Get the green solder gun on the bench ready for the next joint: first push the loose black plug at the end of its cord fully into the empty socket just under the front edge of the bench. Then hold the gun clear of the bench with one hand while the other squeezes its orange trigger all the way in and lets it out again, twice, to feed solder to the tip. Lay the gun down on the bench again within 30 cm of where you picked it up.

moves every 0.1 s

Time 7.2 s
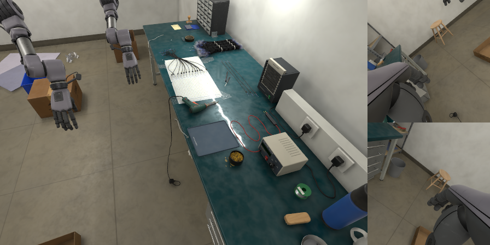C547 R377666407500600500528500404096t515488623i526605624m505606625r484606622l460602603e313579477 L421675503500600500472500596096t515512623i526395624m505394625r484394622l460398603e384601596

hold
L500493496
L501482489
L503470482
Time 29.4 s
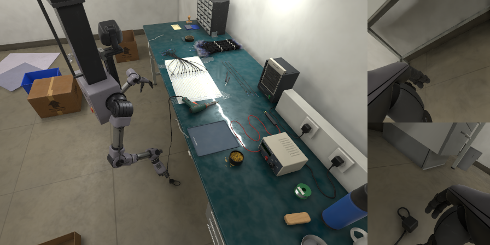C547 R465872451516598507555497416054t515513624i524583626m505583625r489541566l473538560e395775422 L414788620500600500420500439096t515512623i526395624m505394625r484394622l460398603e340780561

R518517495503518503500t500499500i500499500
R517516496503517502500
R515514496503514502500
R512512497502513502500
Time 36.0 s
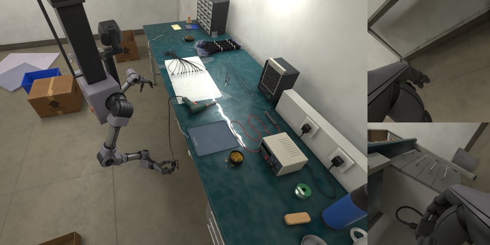C547 R481814436594479528529501404030t514524624i522569625m505569625r488543556l472540551e381769420 L414788620500600500420500439096t515512623i526395624m505394625r484394622l460398603e340780561

R504476496505500482500t506537486l500501499
R504477497505500484500
R503480497504500486500
R503483497503500488500
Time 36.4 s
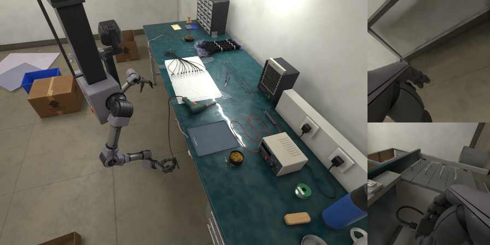C547 R482804435586456527530501405029t515524624i522569625m505569625r488543556l472541551e385771421 L414788620500600500420500439096t515512623i526395624m505394625r484394622l460398603e340780561

R502487498502500491500
R502490499502500493500
R501494500
R501498500501500498500
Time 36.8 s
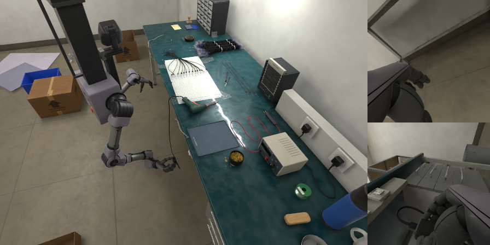C547 R483799434581447526530500405029t515524624i522569625m505569625r488543556l472541551e387772421 L414788620500600500420500439096t515512623i526395624m505394625r484394622l460398603e340780561

hold
R500500500
hold
hold
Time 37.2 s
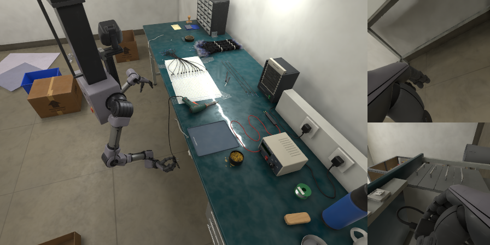C547 R483799434581446525530500405029t515524624i522569625m505569625r488543556l472541551e387772421 L414788620500600500420500439096t515512623i526395624m505394625r484394622l460398603e340780561

R500497500 L500497500
R500492500e500492500 L500492500e500492500
R500486500e501485500 L500486500e500485499
R500480500e501480500 L500481500e500479499
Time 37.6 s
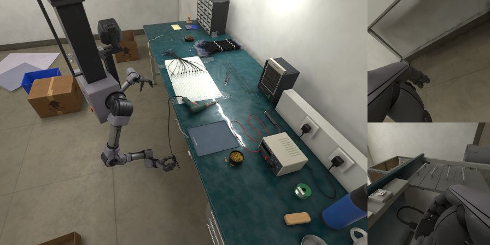C547 R483796434581447525530500405029t515524624i522569625m505569625r488543556l472541551e387769421 L414785620500600500420500439096t515512623i526395624m505394625r484394622l460398603e340778561

R500476500e499477498 L500476500e501478501
R500474500e498476497 L500473500e502478503
R500476500e499478498 L500476500e501479502
R500478500e500479499 L500479500e500479501
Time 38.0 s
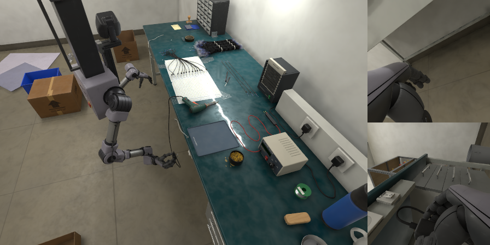C547 R483787434581447525530501405029t515524624i522569625m505569625r488543556l472541551e386759420 L414776620500600500420500439096t515512623i526395624m505394625r484394622l460398603e341769562

R500478500e501479500 L500479500e500479500
R500478500e500479500 L500479500e501479500
R500479500e501479500 L501479500e500479500
R501480500e501480500 L500480500e500479500
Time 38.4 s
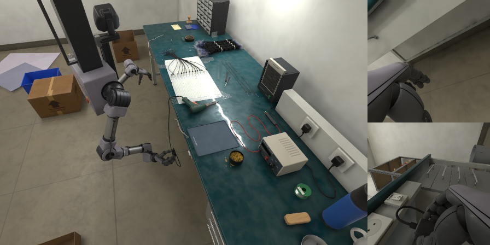C547 R483777434581447525530500405029t515524624i522569625m505569625r488543556l472541551e386750420 L414766620500600500420500439096t515512623i526395624m505394625r484394622l460398603e341760562

R501480500e501480500 L500480500e500479500
R500478500e500479500 L500479500e500479500
R500478500e500479500 L500479500e500479500
R500478500e500478500 L500478500e500478500
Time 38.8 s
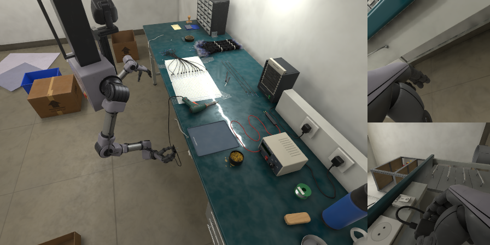C547 R483768434581447525530500405029t515524624i522569625m505569625r488543556l472541551e386741420 L414757620500600500420500439096t515512623i526395624m505394625r484394622l460398603e341751562

R500480500e501479501 L500479500e500479500
R500479500e500479500 L500479500e500479500
R500479500e500479500 L500479500e500479500
R500479500e500479500 L500479500e500479500
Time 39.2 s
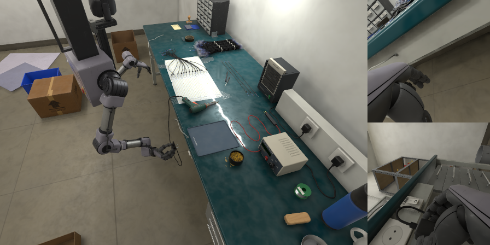C547 R483759434581447525530500405029t515524624i522569625m505569625r488543556l472541551e386733420 L414748620500600500420500439096t515512623i526395624m505394625r484394622l460398603e341742562

R500479500e500479500 L500480500e500479500
R500481500e501480501 L500482500e499479499
R500486500e503481504 L500486500e498479496
R500492500e503489504 L500492500e499487497
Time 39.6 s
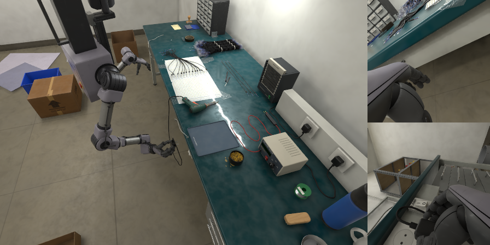C547 R483752434581447525530500405029t515524624i522569625m505569625r488543556l472541551e387724421 L414741620500600500420500439096t515512623i526395624m505394625r484394622l460398603e340733562

hold
hold
hold
hold
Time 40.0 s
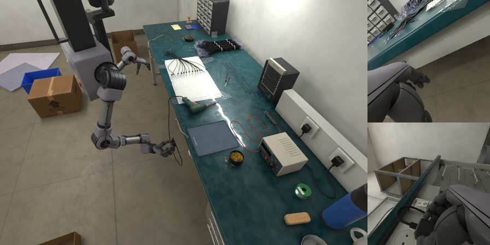C547 R483751434581447525530500405029t515524624i522569625m505569625r488543556l472541551e387723421 L414740620500600500420500439096t515512623i526395624m505394625r484394622l460398603e340732561

hold
hold
hold
hold
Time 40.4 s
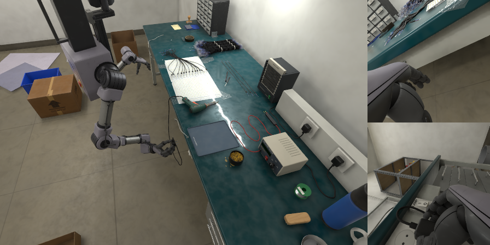C547 R483751434581447525530500405029t515524624i522569625m505569625r488543556l472541551e387723421 L414740620500600500420500439096t515512623i526395624m505394625r484394622l460398603e340732561

Rt504537485m500482493
hold
hold
R503489501
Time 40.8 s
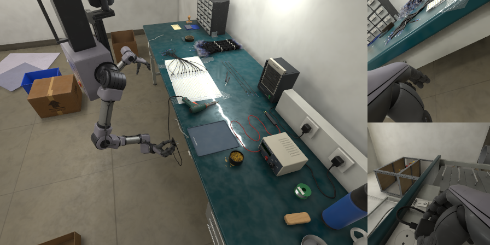C547 R483751434581447525530500405029t515524624i522569625m505569625r488543556l472541551e387723421 L414740620500600500420500439096t515512623i526395624m505394625r484394622l460398603e340732561

R506478502500500501500
R508472502
R508472502
R511477503499501501500
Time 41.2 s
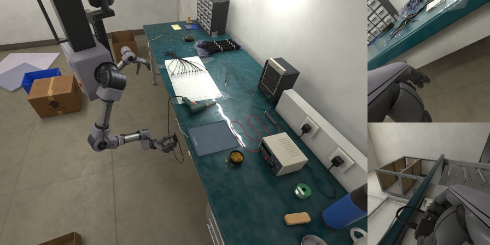C547 R486740435581448525530501405029t515524624i522569625m505569625r488543556l472541551e386720416 L414740620500600500420500439096t515512623i526395624m505394625r484394622l460398603e340732561

R515485504
R516492505500500500500
R515496505
R511499504
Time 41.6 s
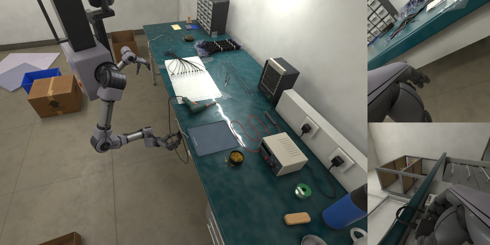C547 R493737437582448525530500404029t515524624i522569625m505569625r488543556l472541551e390721414 L414740620500600500420500439096t515512623i526395624m505394625r484394622l460398603e340732561

R508500503
R506501502
R507500502
R507500502
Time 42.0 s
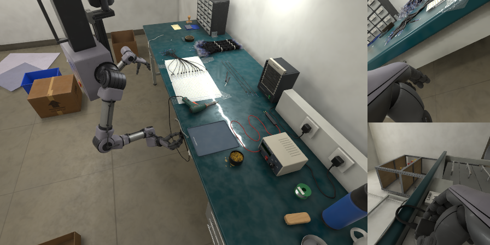C547 R495737438582448525530500404029t515524624i522569625m505569625r488543556l472541551e392722414 L414740620500600500420500439096t515512623i526395624m505394625r484394622l460398603e340732561

R507500502
R506499502
hold
hold
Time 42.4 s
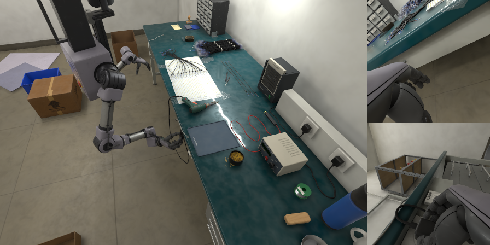C547 R496737438582448525529500404029t515524624i522569625m505569625r488543556l472541551e393722415 L413740620500600500420500439096t515512623i526395624m505394625r484394622l460398603e340732561

hold
R505499502
R507498502
R509498503
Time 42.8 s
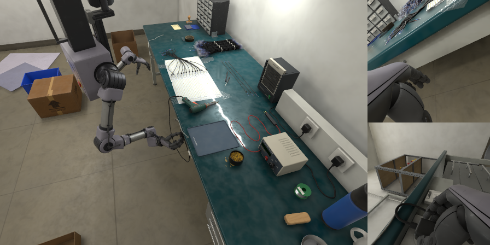C547 R496737438582448525529500404029t515524624i522569625m505569625r488543556l472541551e394723415 L413740620500600500420500439096t515512623i526395624m505394625r484394622l460398603e340732561

R511497504
R512496504
R514496505
R515496505
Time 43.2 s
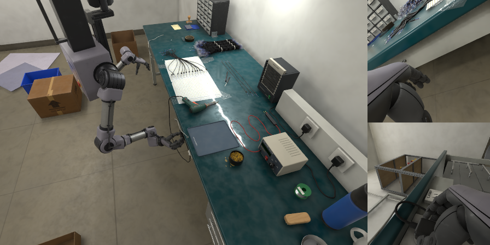C547 R497737438582448525529500404029t516524624i522569625m505569625r488543556l472541551e395723415 L412740620500600500420500439096t515512623i526395624m505394625r484394622l460398603e340732561

R516495505
R517495506
R518494506
R519494506
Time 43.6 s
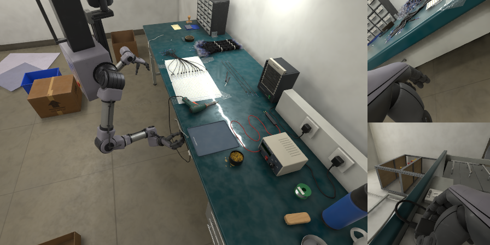C547 R498737438582449525529500404029t516524624i522569625m505569625r488543556l472541551e396723415 L412740619499600500420500439096t515512623i526395624m505394625r484394622l460398603e340732561

R520494507
R520493507
R520493507
R519493507
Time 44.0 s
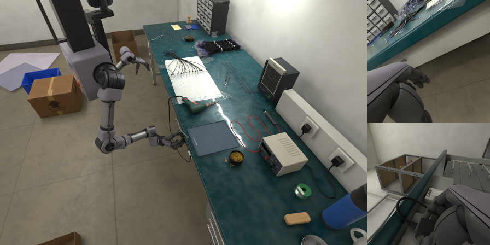C547 R499737439582449525529500404029t516524624i522569625m505569625r488543556l472541551e397724415 L412740619499600500420500439096t515512623i526395624m505394625r484394622l460398603e340732561

R520493507
R521493507
R521492507
R522492507
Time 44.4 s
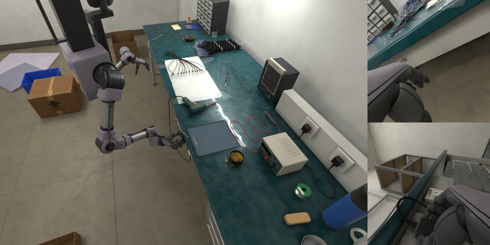C547 R499737439582449525529500404029t516524624i522569625m505569625r488543556l472541551e397724415 L411740619499600500420499439096t515512623i526395624m505394625r484394622l460398603e340732561

R522492508
R522492508
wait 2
R520493507
R516494506
R511495505
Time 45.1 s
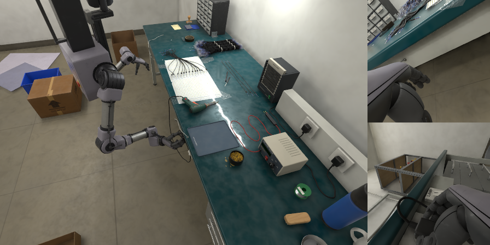C547 R499737439582449525529500404029t516524624i522569625m505569624r488543556l472541551e397724415 L412740619499600500420500439096t515512623i526395624m505394625r484394622l460398603e340732561

R508496504
R505497503
R502498502
R501499501
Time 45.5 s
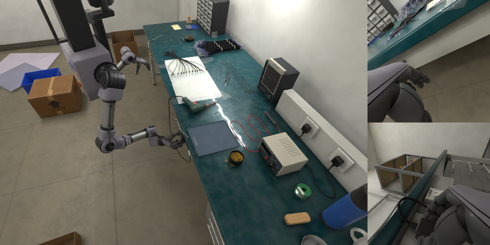C547 R499737439582448525529500404029t515524624i522569625m505569625r488543556l472541551e396723415 L413740620500600500420500439096t515512623i526395624m505394625r484394622l460398603e340732561

R499500500
R499501500
R499500500
hold
hold
